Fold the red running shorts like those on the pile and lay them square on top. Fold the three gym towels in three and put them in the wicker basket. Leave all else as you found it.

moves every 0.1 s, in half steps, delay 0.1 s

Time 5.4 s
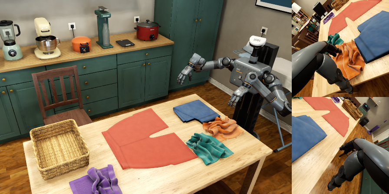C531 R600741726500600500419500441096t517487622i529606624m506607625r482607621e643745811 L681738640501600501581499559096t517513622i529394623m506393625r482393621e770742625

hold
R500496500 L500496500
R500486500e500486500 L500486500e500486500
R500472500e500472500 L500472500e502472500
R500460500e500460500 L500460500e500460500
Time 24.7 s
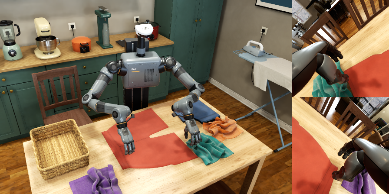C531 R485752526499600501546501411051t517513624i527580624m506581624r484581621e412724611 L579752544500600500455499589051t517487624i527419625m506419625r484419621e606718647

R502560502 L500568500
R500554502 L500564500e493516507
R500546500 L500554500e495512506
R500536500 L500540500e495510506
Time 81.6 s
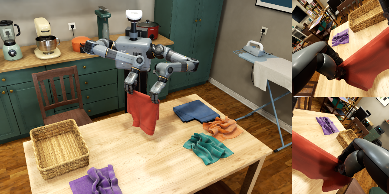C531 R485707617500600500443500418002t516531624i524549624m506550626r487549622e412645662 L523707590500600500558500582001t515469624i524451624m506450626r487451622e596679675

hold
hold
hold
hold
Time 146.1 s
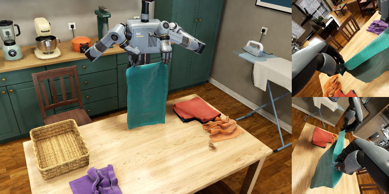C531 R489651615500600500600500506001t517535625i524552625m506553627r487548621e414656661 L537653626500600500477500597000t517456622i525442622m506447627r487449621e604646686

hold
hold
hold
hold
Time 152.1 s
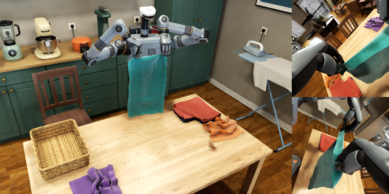C531 R490649644500600500600500506001t517535625i524552625m506553627r487548621e408664661 L538650656500600500477500597000t517456622i525442622m506447627r487449621e616632705

hold
hold
hold
hold
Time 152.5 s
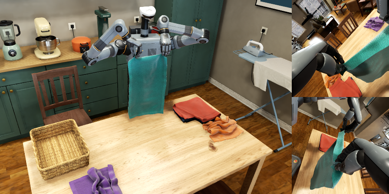C531 R490649644500600500600500506001t517535625i524552625m506553627r487548621e408664661 L538650656500600500477500597000t517456622i525442622m506447627r487449621e616632705

hold
R500506498 L500506498
R503514494 L503514494
R503524488 L503524488
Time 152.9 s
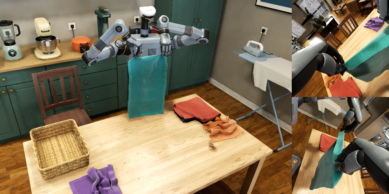C531 R490650644500600500600500506001t517535625i524552625m506553627r487548621e408664661 L538651656500600500477500597000t517456622i525442622m506447627r487449621e616632705

R504532482 L506532482
R506540474500502500500 L506540474
R507544469498504500500 L507542469
R507546465500504500500 L509544467
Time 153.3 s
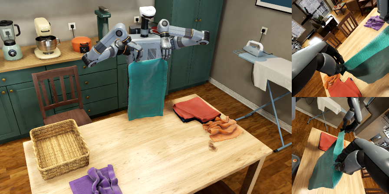C531 R491656640500600500600500506001t517535625i524552625m506553627r487548621e407668661 L539657652500600500477500597000t517456622i525442622m506447627r487449621e617636704

R507544465500504500500 L509542465
R509542463500506500500 L509540463
R510540461498506500500 L510540461
R510540459498506500500 L510540461
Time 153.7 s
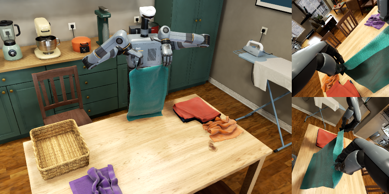C531 R493665633500600501600500503001t517535625i524552625m506553627r487548621e408672662 L541666644500600500477500597000t517456622i525442622m506447627r487449621e618641703

R508540459 L510540459
R508538457500504500500 L510538457
R510538457500506500500 L512538457
R510540457498506502500 L512536457e497514492
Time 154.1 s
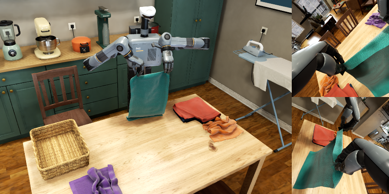C531 R495674624500600500600500500001t517535624i524552625m506553627r487548621e409676661 L543675635500600500477500597000t517456622i525442622m506447627r487449621e618646700

R510538457498506502500 L512536457e495510491
R510538457500506500500 L510536457e495516489
R510538457500506500500 L510538457
R510538459498504500500 L512538457
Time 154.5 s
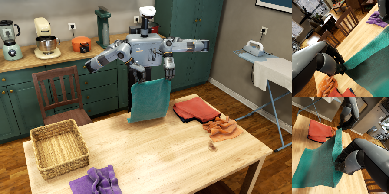C531 R497682614500600501600500495001t516535624i524552625m506554627r487548621e413679659 L545683626500600500477500597000t517456622i525442622m506447627r487449621e617649698

R508538459498504500500 L512538459
R508540461498506500500 L510538459
R508540461500508500500 L510538459
R508540459500508500500 L510538459
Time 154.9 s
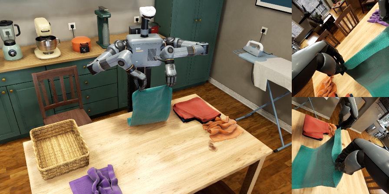C531 R500691605500600500600500492001t516535624i524552625m506554627r487548621e416681658 L547692617500600500477500597000t517456622i525442622m506447627r487449621e615654695

R510540459498508502500 L512538459
R510540461498508502500 L512540461
R510538461498508500500 L512538461
R508540461498508500500 L510538461
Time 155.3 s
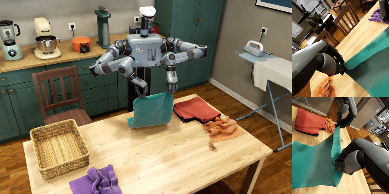C531 R502699596500600500599500486001t516535624i524552625m506554627r487548621e420684656 L550700608500600500477500597000t517456622i525442622m506447627r487449621e613658692

R508540461500508500500 L510538459e487514485
R508540461500508500500 L510538459e485514485
R508540459498510500500 L512538459e485512485
R510542461498510502500 L512540459e482518482
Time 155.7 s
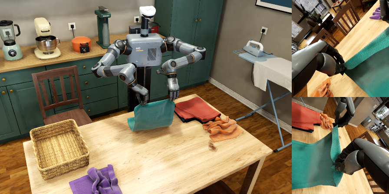C531 R504708587500600500598500481001t516535624i524552625m506554627r487548621e425685654 L551709599500600500477500597000t517456622i525442622m506447627r487449621e610662689

R508538461498508500500 L512538459
R508538461498508498500 L512538459496498500500
R508540461498510496500 L510538461494498497500
R506538458497510494500 L510538461492500497500
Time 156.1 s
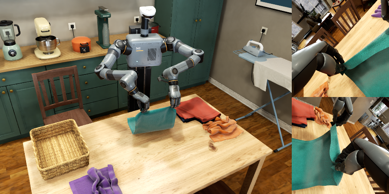C531 R506717579501600500597499475001t516535624i524552625m506554627r487548621e431687653 L554718590500600500477500597000t517456622i525442622m506447627r487449621e606666686

R506540460495510493500 L512538461490500499500
R508540461495510493500 L512538461490500499500
R508540461497510494500 L512538459492500499500
R508538459497510492500 L512538459492500499500
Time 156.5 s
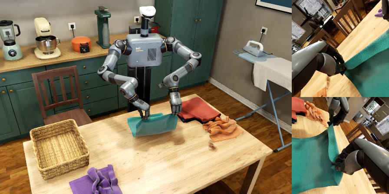C531 R508725570506600498594494468001t516535624i524552625m506554627r487548621e436690652 L556726582502600494477506597000t517456622i525442622m506447627r487449621e602671683

R506538460497510492500 L510538461492498499500
R505534464497508494500 L509532465492498497500
R505526472496508496500 L509526471
R504518480 L506520478494500499500e486508495
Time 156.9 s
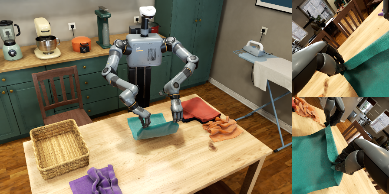C531 R510734562511599496592488462001t515535624i524552625m506554627r487548621e444690651 L558735573503599489477511597000t517456622i525441622m506447627r487449621e596677681

R501514486498504498500 L505512486
R501506492 L505504492
hold
hold
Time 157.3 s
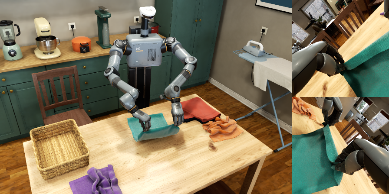C531 R511737558513599495590486459001t515535624i524552625m506554627r487548621e447690650 L559738570503599487477514596000t517456622i525441622m506447627r487449621e594678679

hold
hold
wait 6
R500508500 L500506502
R500516502500498502500 L500516502
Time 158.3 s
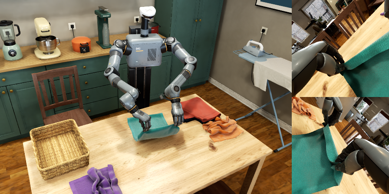C531 R511737558513599494590486459001t515535624i524552625m506554627r487548621e447690650 L559738570503599487477514596000t517456622i525441622m506447627r487449621e594678679

R498524504500494502500 L500526504
R497530506500492502500 L499532506502500500500
R497538510502490502500 L499538510
R497544514502488502500 L497542514502500502500
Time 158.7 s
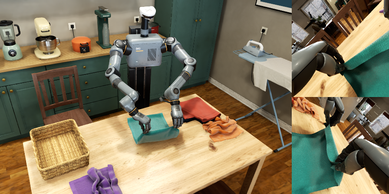C531 R511742559512599495592487463001t515535624i524552625m506554627r487548621e449691650 L558744571503599488477513596000t517456622i525441622m506447627r487449621e593681680

R496542518502488502500 L496544518504500502500
R494540520502488504500 L496540520504500500500
R494534524499484506500 L494534524504500500500e504508504
R493532528501482506500 L493530528504500500500
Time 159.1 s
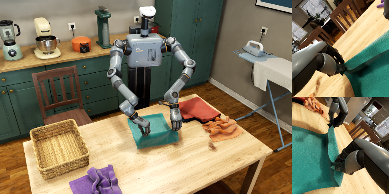C531 R510751563510599497596489472001t516535624i524552625m506554627r487548621e452692650 L558753575503599490477510597000t517456622i525441622m506447627r487449621e593685681

R493528533501480506500 L493526531504500500500
R492526537501480508500 L492528537504500502500
R490524541501480508500 L490524541504500502500
R490524543501480506500 L490522543504500500500
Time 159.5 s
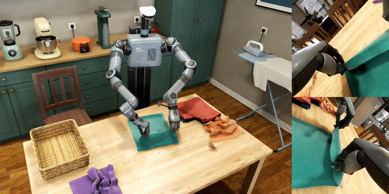C531 R508757570505600499599495487001t516535624i524552625m506554627r487547621e451695652 L556759582501600493477507597000t517456622i525441622m506447627r487449621e595687683

R490522545501478506500e473514510 L490524543506500501500
R490522543501478506500e475512508 L490524541506500503500
R490524541502482504500e475516512 L490524541
R490524541502486502500e472518516 L490524541504500500500
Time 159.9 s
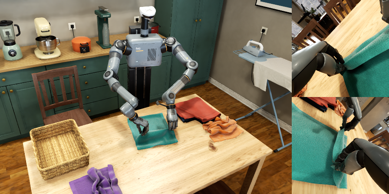C531 R506763580501600500600499502001t516535624i524552625m506554627r487547621e445699654 L554764591501600496477504597000t517456622i525442622m506447627r487449621e599689687

R490524541500488502500 L490522539
R490522541500488500500 L490522539502500500500e511506511
R490524541502488500500 L490524541502500500500
R490522539502488500500 L490524539504500500500
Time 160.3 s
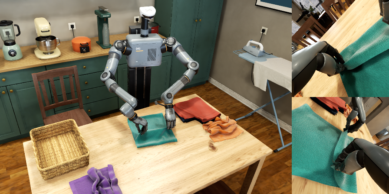C531 R504768589500600500599500511001t516535624i524552625m506554627r487547621e439703658 L551769600501600498477502597000t517456622i525442622m506447627r487449621e602692690

R493520535500490500500 L493520535
R493516529500490500500 L493514529
R494512522 L496512522502500502500
R495508516500496500500 L497508514
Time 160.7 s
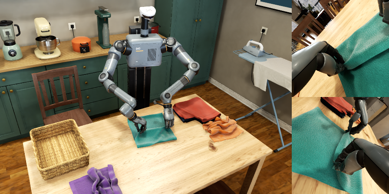C531 R502772596500600500598500519001t516535624i524552625m506554627r487547621e434706661 L550773607500600499477501597000t517456622i525442622m506447627r487449621e604694693

R497504508 L497504508
hold
hold
hold
R500504498 L502504498
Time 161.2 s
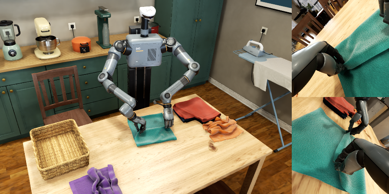C531 R501773597500600500598500520001t516535624i524552625m506554627r487547621e433707663 L549774608500600500477500597000t517456622i525442622m506447627r487449621e604695694

R501508494 L503510494
R501510492 L503512494
R501510492 L503512494
hold
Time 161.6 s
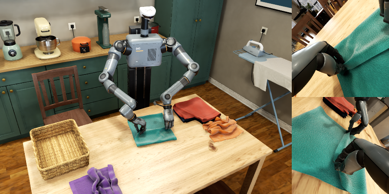C531 R501774596500600500598500520001t517535624i524552625m506554627r487547621e435707662 L550776607500600500477500597000t517456622i525442622m506447627r487449621e604695693

hold
L502500500
hold
R498500500m500485492 Lt504472485
R496500500t503525489i499490495m500494495r499508501 Lt502483492i500505499m500507495r499494500
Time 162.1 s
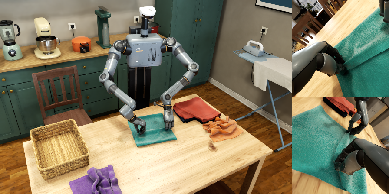C531 R502775595500600500598500520001t517535624i524552625m506554627r487547621e435707662 L550776607500600500477500597000t517456622i525442622m506447627r487449621e603696693

R494500499t501500498i501512501m500512500r498520502 L500502502t500506499i501494501m500491498r499486501
R492500497t500482499i502521500m500520498r497529502 Lt499523501i501486502m500482498r498483500
R492500497t500478500i502519500r498521500 L500500502t499526502i501485502r498483500
R494500497i502516498m500514498r499510498 L500500502t500520502i501487502m500486500r499489499
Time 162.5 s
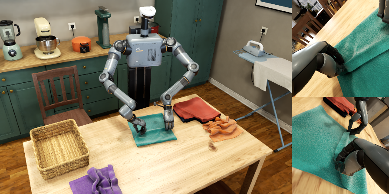C531 R500775595500600500598500520013t517533623i525562626m506564626r486566623e435707662 L550776607500600500477500597008t517462622i525435623m506439625r486437622e603696693

R494500499t500493500i501507500m500507500r500503498 L498500502t500507500i501493501m500494500
R494500499t500499500i500503500m500503500 L498500504i500499500
R494500499 Li500503500
R492500499 L500498502
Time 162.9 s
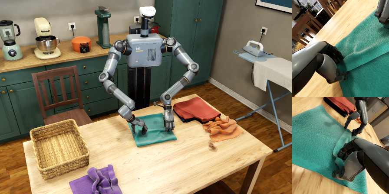C531 R499775595500600500598500520045t517516624i526577625m506577625r485576621e434707662 L550776608500600500477500597039t517480624i526423625m506427625r485426621e603696694

R492498499 L500498502i500502500
R492498497
R494500497 L500500502i500501499
L500500502
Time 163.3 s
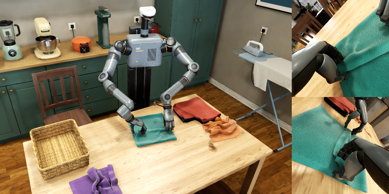C531 R497775594500600500598500520044t517516624i526577625m506577624r485577621e434707662 L550776608500600500477500597037t517480623i526426625m506426625r485426621e604696694

hold
hold
R498488502t500502500i500499500r500496500 L500490502e504488496
R496476502t501510499i500495500m500498500r501494500 L500478502
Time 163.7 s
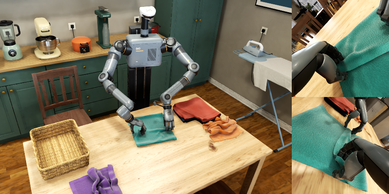C531 R497775594500600500598500520044t517516624i526577625m506577624r485577621e434707662 L550776609500600500477500597037t517480623i526427624m506426625r485426621e604696694

R496464502500502500500t500503500i500498500r500498500 L500464502
R496458504502504500500t500507499i500496499m500497500r500497500 L497456506
R493458507500510500500t500498500i500500499r500502500 L499456508
R493466511500514500500i500501500 L499462510
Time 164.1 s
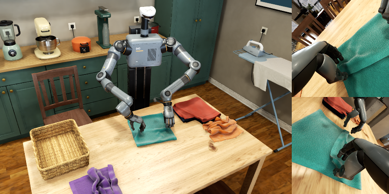C531 R496768595500600500598500518036t517522623i526573625m506575624r485573621e430705662 L550769609500600500477500597037t517480623i526427624m506426625r485426621e606692694

R491474515500520500500i500501501 L499472516
R490480519500526500500 L498480522
R492486525500528500500 L497486528
R491488529500530498500e453500532 L497488532e513490509
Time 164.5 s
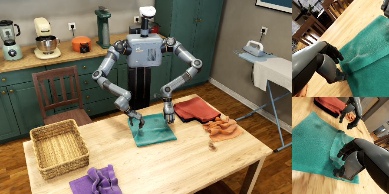C531 R494762599500600500600500501037t517520623i526574625m506574624r485574621e422706667 L549763613500600500477500597037t517480623i526427624m506426625r485426621e609690695

R489488531500530498500e454500536 L497490536500498500500
R489490533500528500500e458502538 L494490538
R489492535500528500500 L494492542
R489494537500528500500 L494492540
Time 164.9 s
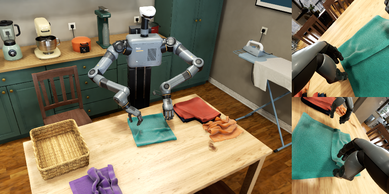C531 R492759605500600500598500479037t517520623i526573625m506574624r485574621e412706675 L548760621500600500476500597037t517480623i526427624m506426625r485426621e612688698

R491496537500530500500 L494494540
R491496535500530500500 L494496540
R489496535500528500500 L494498540
R491498533500528500500 L495498536500498500500
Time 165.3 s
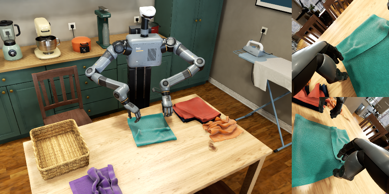C531 R490758613500600500591500458037t517520623i526573625m506574624r485574621e405707684 L547759629500600500476500597037t517480623i526427624m506426625r485426621e615688702

R493502531500528500500 L495500532e505498507
R493502529500528500500 L493500528
R493502529500530500500 L496502526
R493504528502530500500 L495504530
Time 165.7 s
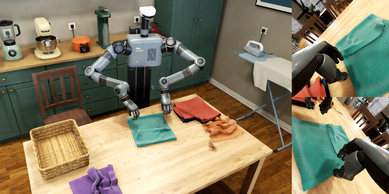C531 R488758620500600500580499440037t517520623i526573625m506574624r485574621e402710692 L546759636500600499475500597037t517480623i526427624m506426625r485426621e617688704

R493506528500528500500 L495504528
R493506528500528500500 L496506526
R493506529500528500500 L496508526500498500500
R493508528500528502500 L494508526
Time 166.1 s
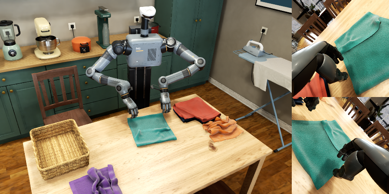C531 R486759625501600500565499424037t517520623i526573625m506574624r485574621e402715701 L545760642500600500475500597037t517480623i526427624m506426625r485426621e618690706

R495510528500528502500 L496510526
R495512528500530500500 L496510526
R495512528500530500500 L496512524
R496514526500528500500 L494512522e498504500
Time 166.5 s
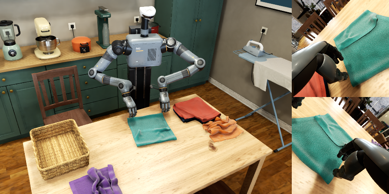C531 R485761631501600500546499411037t517520623i526573625m506574624r485574621e405720710 L544762647500600499474501597037t517480623i526427624m506426625r485426621e618692708

R496514522500524502500 L494512520502498500500
R498512518500520502500 L497510514
R499508514500514500500 L497510510
R499506510500510500500 L497508508
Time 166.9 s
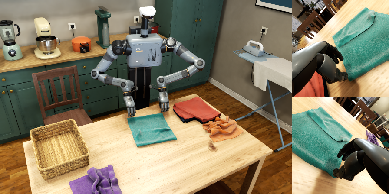C531 R484763635500600499530499405037t517520623i526573625m506574624r485574621e408724717 L543764651500600500473500596037t517480623i526427624m506426625r485426621e618693709

R499504506
L500500502
hold
hold
R499498492500496500500
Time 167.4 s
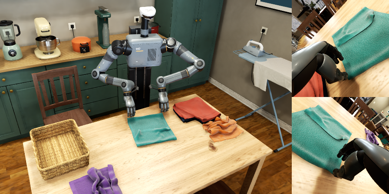C531 R484764636500600499527499404037t517520623i526573625m506574624r485574621e409725719 L543765652500600500473500596037t517480623i526427624m506426625r485426621e618694709

R496494482500492500500
R493492469500486500500
R492492461500482500500
R491490451500476500500
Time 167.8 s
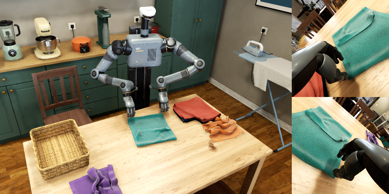C531 R483763633500600499533499406037t517520623i526573625m506574624r485574621e408724716 L543765652500600500473500596037t517480623i526427624m506426625r485426621e618694709

R491488445500472500500
R491490445500472500500
R495492449500472498500
R498492454500470498500
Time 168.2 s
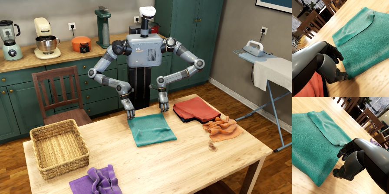C531 R481761622500600500551500414037t517520623i526573625m506574624r485574621e404719705 L543765652500600500473500596037t517480623i526427624m506426625r485426621e618694709

R502494458500470500500
R506498462500470500500
R509500467500470500500
R511500469500472500500
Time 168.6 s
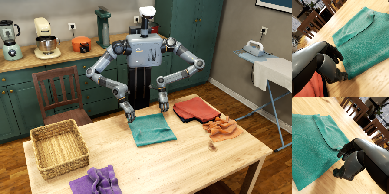C531 R482761613500600500569500428037t517520623i526573625m506574624r485574621e403713695 L543765652500600500473500596037t517480623i526427624m506426625r485426621e618694709

R511502471500472500500
R511506471500470500500
R511508473500470500500
R510510475500470498500
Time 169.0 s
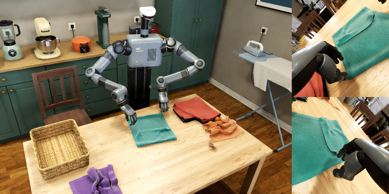C531 R484761607500600500583500445037t517520623i526573625m506574624r485574621e405709685 L543765652500600500473500596037t517480623i526427624m506426625r485426621e618694709

R510512477500472498500
R510510481500476500500
R507510487500478500500
R505508490500484500500
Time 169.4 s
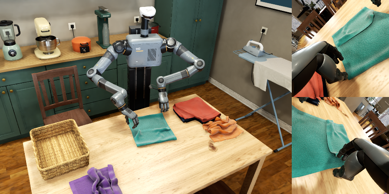C531 R487764602500600500593500463037t517520623i526573625m506574624r485574621e409707678 L543765652500600500473500596037t517480623i526427624m506426625r485426621e618694709

R503506494500490500500
R502502496500494500500
hold
hold
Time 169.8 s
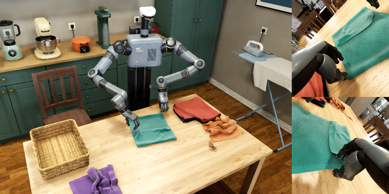C531 R487765600500600500596500472037t517520623i526573625m506574624r485574621e412707675 L543765652500600500473500596037t517480623i526427624m506426625r485426621e618694709

hold
R506500501500496502500
R512500501500492504500
R520500500501490508500
R526502500501486510500
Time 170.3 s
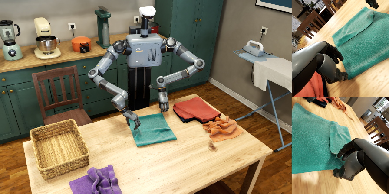C531 R489765600499600500597501475037t517520623i526573625m506574624r485574621e413707674 L543765652500600500473500596037t517480623i526427624m506426625r485426621e618694709

R534500499501480512500
R538500502502478516500
R538500504502478516500
R536504505503480514500
